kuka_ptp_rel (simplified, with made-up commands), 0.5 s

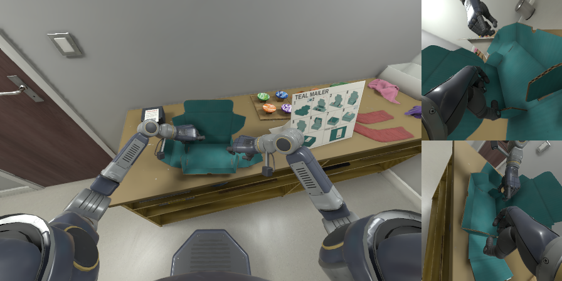R joints 62 40 -76 112 59 -76 -37, 441 -126 895, 21 0 -98, 39 92 8, 17, tips 17 24 106, 17 69 107, 6 43 74, -10 40 66, -21 39 60. L joints 44 45 -67 82 83 -60 -79, 546 73 869, 39 -23 -89, 0 97 -25, 29, tips 16 -16 107, 16 -78 107, 6 -44 74, -10 -40 66, -21 -39 60. Torso joints 561. Base. Head -1 51. Camera 107 -2 1417, 63 -1 -78, -1 -100 0

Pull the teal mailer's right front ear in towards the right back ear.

R: PTP_REL {A1 2.25, A2 -2.95, A3 -2.66, A4 -1.60, A5 -1.66, A6 1.88, A7 -3.33}
R: GRIP(17.2)
L: PTP_REL {A1 -0.06, A2 -0.12, A3 0.00, A4 -0.23, A5 0.02, A6 0.09, A7 -0.26}
L: GRIP(30.9)
